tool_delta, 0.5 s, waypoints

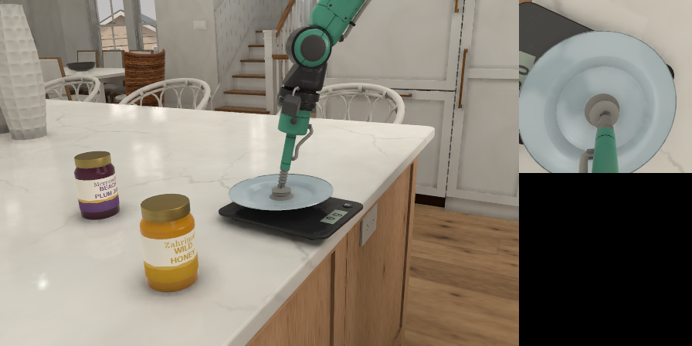R 25 299 781, -20 98 -3, -97 -20 13, 0. Camera 1247, -1 30 95, 100 3 0

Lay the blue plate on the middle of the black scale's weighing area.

R500503501499500500500
